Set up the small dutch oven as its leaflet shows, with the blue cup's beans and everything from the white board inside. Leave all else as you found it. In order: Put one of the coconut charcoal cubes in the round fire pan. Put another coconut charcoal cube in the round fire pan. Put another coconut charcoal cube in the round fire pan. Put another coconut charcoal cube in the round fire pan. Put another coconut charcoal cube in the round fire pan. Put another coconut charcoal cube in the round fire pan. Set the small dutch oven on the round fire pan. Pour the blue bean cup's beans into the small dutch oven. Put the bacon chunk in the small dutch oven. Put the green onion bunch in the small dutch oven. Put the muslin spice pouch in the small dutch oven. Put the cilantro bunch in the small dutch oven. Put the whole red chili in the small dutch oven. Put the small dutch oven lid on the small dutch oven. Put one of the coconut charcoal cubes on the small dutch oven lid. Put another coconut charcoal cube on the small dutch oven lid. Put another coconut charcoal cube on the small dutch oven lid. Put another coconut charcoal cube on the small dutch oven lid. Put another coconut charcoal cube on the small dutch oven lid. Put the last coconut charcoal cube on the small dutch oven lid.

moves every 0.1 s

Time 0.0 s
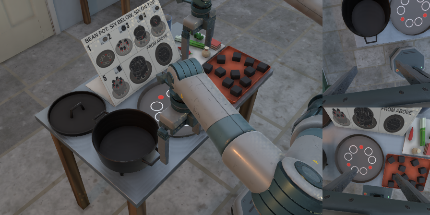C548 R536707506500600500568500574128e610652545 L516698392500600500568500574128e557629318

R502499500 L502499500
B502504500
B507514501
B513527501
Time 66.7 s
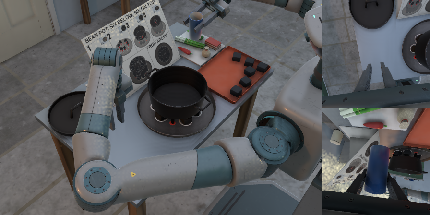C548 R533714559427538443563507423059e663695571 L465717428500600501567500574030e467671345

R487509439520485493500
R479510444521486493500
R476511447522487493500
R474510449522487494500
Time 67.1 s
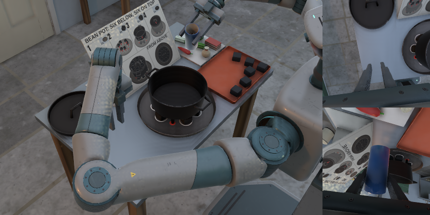C548 R528718541439555443576518437059e653689573 L465717428500600501567500574030e467671345

R475509453523488494500
R478508457523489494500
R484506464524491493500e451465495
R489504470524493492500e456460493
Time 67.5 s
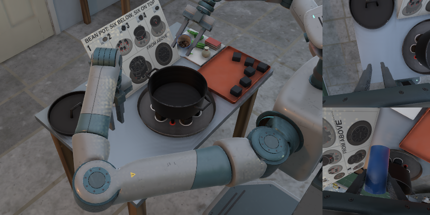C548 R520721527450572451584526452059e637681572 L465717428500600501567500574030e467671345

R494501476524494492500e459460491
R497500480524495492500e459459488
R499499483525495491500e459461486
R500498485525495491500e460461484
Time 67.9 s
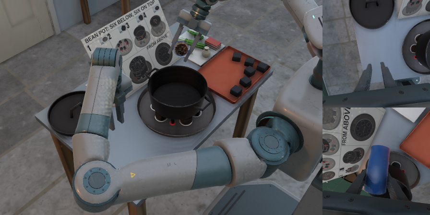C548 R518722519460586469589529465059e625668569 L465717427499600501567500574030e467671345

R500498486525496492500
R500498487525496493500
R500498488525497494500
R500497489526498494500
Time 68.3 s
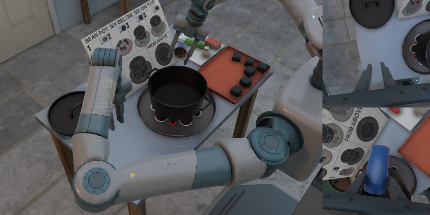C548 R518722515468595492593529477059e613656563 L465717427500600501567500574030e467671345

R501497490526499495500
R501497491526500496500
R501497492526500497500
R501496494525500497500
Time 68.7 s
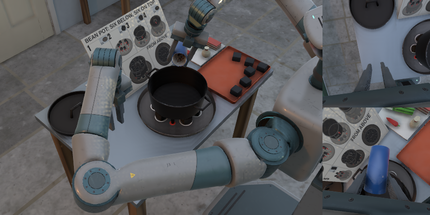C548 R518722512473595516594530485059e600646554 L465717427500600501567500574030e467671345

R501495494524500497500e462473463
R501495495523500498500e464475462
R501495494522500498500
R501496495522500498500
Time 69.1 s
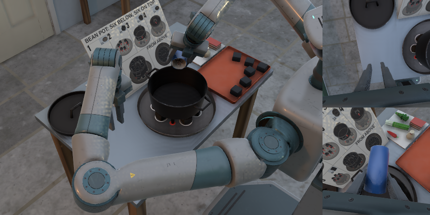C548 R517721510475587542595530494059e589638542 L465717427500600501567500574030e467671345

R501495495521500498500
R501495495520500498500
R501494495519500498500
R501495495518500498500
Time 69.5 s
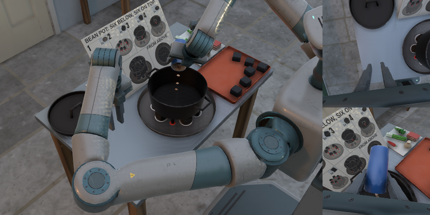C548 R517720509477577560596528500059e579634530 L465717427500600501567500574030e467671345

R501495495518500498500
R501495495518500498500
R501494495519500498500
R501494495518500498500
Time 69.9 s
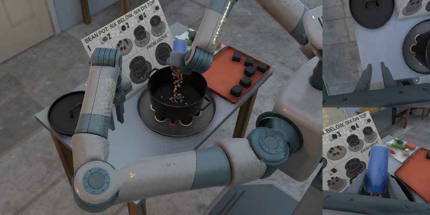C548 R517719507479564574596526506059e571632519 L465717427500600501567500574030e467671345

R501495495516500498500
R501495496513500499500
R501497497509500499500
hold
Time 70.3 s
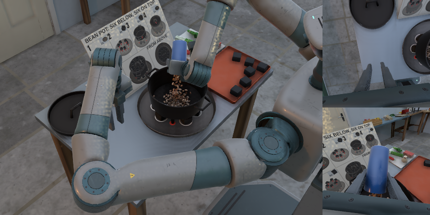C548 R517718506480553582597523509059e565632509 L465717427500600501567500574030e467671345

hold
hold
hold
hold
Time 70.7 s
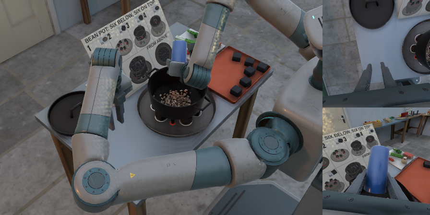C548 R517717506480551584597522510059e565633508 L465717427500600501567500574030e467671345

R502499500
R503500501
hold
hold
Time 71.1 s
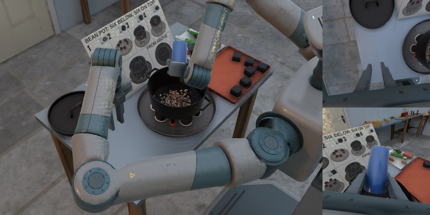C548 R517718506480551584597522510059e565633509 L465717427500600501567500574030e467671345

hold
hold
R502500502494500501500
R502502504486500502500
R502504508475500503500
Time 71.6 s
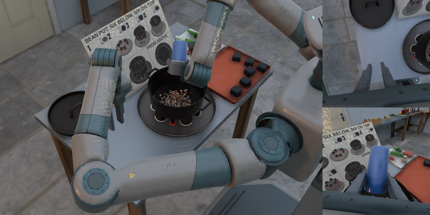C548 R517718506480555581597523509059e566632512 L465717427500600501567500574030e467671345

R503506510467500504500
R503506511462500504500
R502506510459500505500
R502504510458500505500e566529576
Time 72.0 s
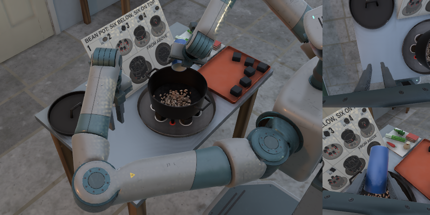C548 R518721509478580555596528498059e582635534 L465717428500600501567500574030e467671345

R502503511457500506500e568537571
R502501512457500507500e569544565
R502500513457500507500e568550558
R502500516458502509500
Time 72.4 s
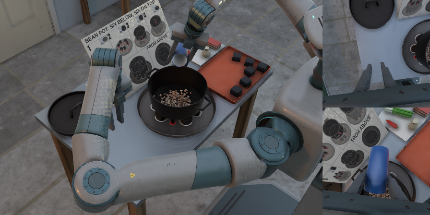C548 R518722513473595514594529485059e603647556 L465717427500600501567500574030e467671345

R503500519458503511500
R503499522459505513500
R504498526459507514500
R507496532460509514500
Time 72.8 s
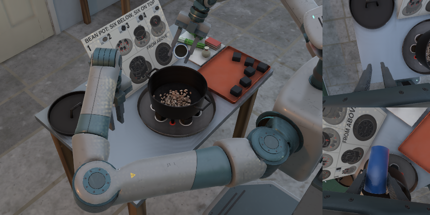C548 R518722519462588472590529467058e624666568 L465717427500600501567500574030e467671345

R513494539461510514500
R521490547465512513500
R528487555468514512500e568544504
R533485559471515510500
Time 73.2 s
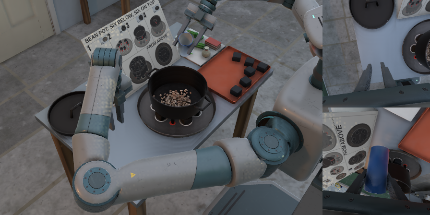C548 R522720530448568449582524449058e645684573 L465717428500600501567500574030e467671345

R534484562473516509500
R529486565474516508500
R522487569475517508500
R508490571478517507500
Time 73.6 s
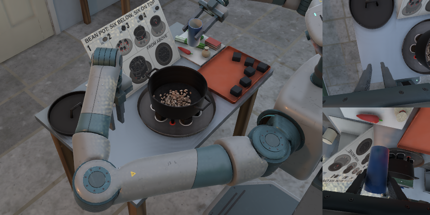C548 R533715553431543441568511428058e661693572 L465717427499600501567500574030e467670344

R493494572482518506500
R476498569488518505500e480512502
R462502564492517503500
R452505559496516502500
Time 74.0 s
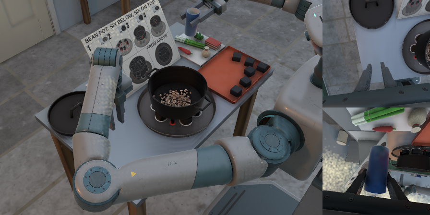C548 R528715575419529449553501415058e659698571 L465717428499600501567500574030e467671345

R446506555499515501500
R444507553500515500500
R444510551501514500500
R450520545501513499500
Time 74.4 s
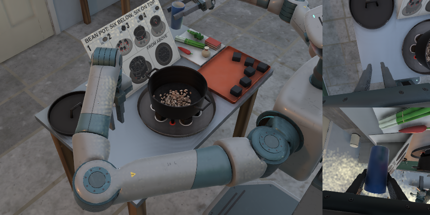C548 R511717593412528461540500408058e642700571 L465717428499600501567500574030e467671345

R458533537501511499500
R472547524 L501499499
R485555512
R494551503
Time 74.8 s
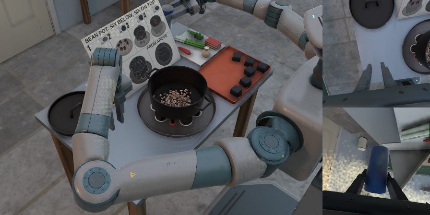C548 R501727602409528469532500405058e628706569 L465717428499600501567500574030e467671345

R498541499
R499524498
R500512498
Re495499499
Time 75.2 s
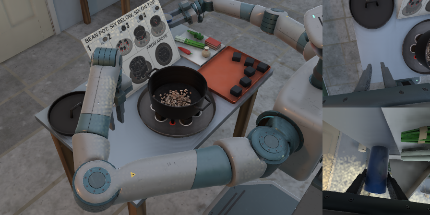C548 R500740603409528470531500405059e625711567 L465717428499600501567500574030e467671345

hold
hold
hold
hold
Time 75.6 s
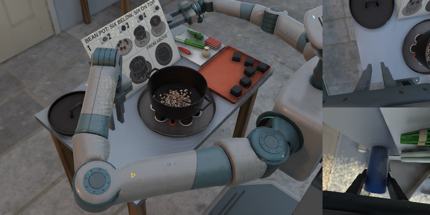C548 R499741602409529470531501405058e625710567 L465717427500600501567500574030e467671345

R501499499500500500534
hold
hold
hold
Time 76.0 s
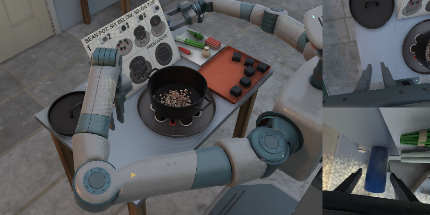C548 R499741602409529470531500405092e625710567 L465717427500600501567500574030e467671345

R503498500
R512495503
R524492506
R540486510502499499500
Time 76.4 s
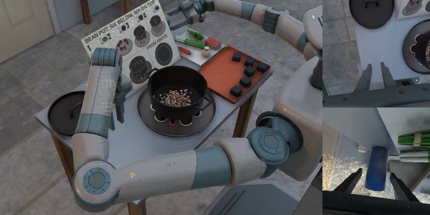C548 R502740603409529470531500405092e628710568 L465717427500600501567500574030e467671345

R551483511504496497500
R551482506511489493500
R544483499518481488500
R535486492523476484500
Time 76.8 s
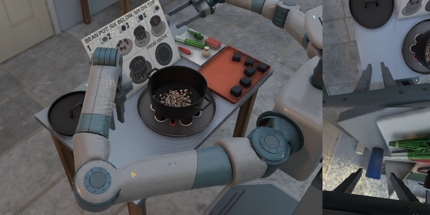C548 R517735606414537466539507408092e637704570 L466717428499600501567500574030e467671345

R528488488526473481500
R526489487527473480500
R525489487528473480500
R525489489528473480500
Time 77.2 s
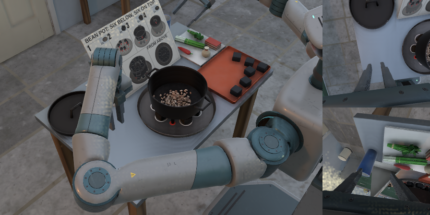C548 R525732603434563458566521428092e631690571 L465717427500600501567500574030e467671345

R524488489528472480500
R524488491527472479500
R524487492527473479500
R525487493527473480500
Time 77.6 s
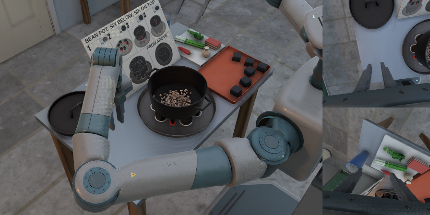C548 R532729600462586465588522457092e625678570 L465717427500600501567500574030e467671345

R525486494528473480500e489463493
R524485495527474481500
R522485495525475482500
R518487496521479485500
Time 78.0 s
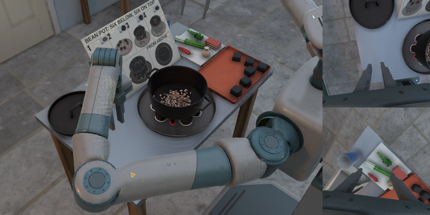C548 R540725598488598486599511489092e623667569 L465717427500600501567500574030e467671345

R514490497516484488500
R509493499510490493500
R505496499505495496500
hold
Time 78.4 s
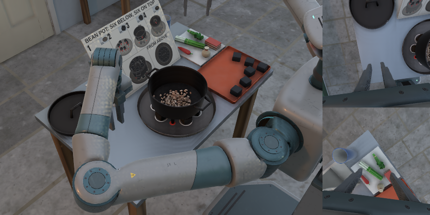C548 R543722598499600499600501504092e623663568 L465717427500600501567500574030e467671345

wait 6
R501499499
hold
hold
R507503496500494500468
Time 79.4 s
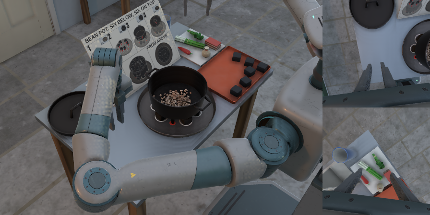C548 R543722597500600500600500505092e623662567 L465717427500600501567500574030e467671345

R513508493500487500500
R521515488500478500500
R528520485500471500500
R533524482500466500500
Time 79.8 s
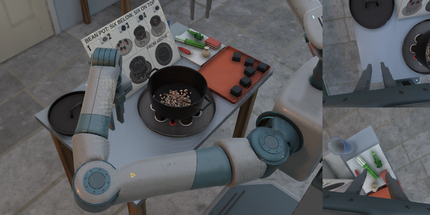C548 R547725595500600500598500520060e629665569 L465717427500600501567500574030e467671345

R537526480500464500500
R538527478500464500500
R537526479499466500500e539512504
R532522482499471500500e531511503
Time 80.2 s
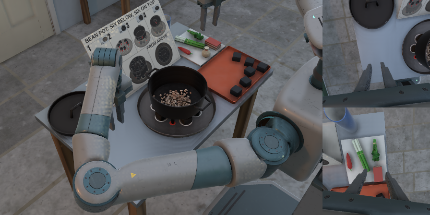C548 R559735588500600501581500559060e643669572 L465717427500600501567500574030e467671345

R525517485499478500500e522509502
R516511490499486500500e513506501
hold
hold
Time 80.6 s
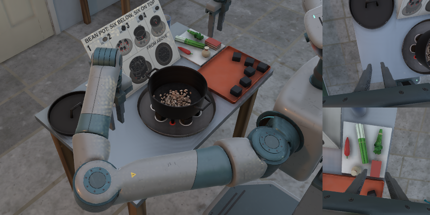C548 R565739585500600500568500574060e650671572 L465717427500600501567500574030e467671345

R501500499500499500500
R501499499
hold
R501500499
R500509500
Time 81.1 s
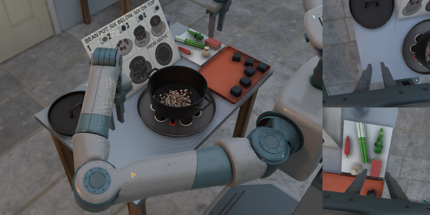C548 R565740585500600500567500574060e650671572 L465717427500600501567500574030e467671345

R500521500
R500534500
R501541500
R501538499
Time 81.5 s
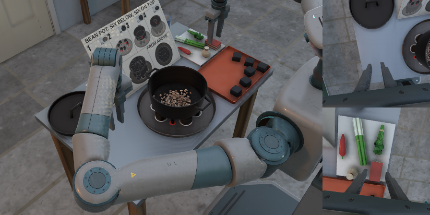C548 R565750585500600499567500574060e649675573 L465717427500600501567500574030e467671345

R501531499501500500500
R500519499
hold
hold
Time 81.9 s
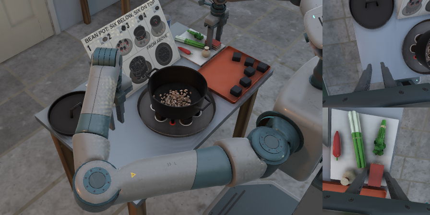C548 R565756585500600500567500574060e649679573 L465717427500600501567500574030e467671345

hold
hold
R501500500500500500497
hold
R501499500500500500497
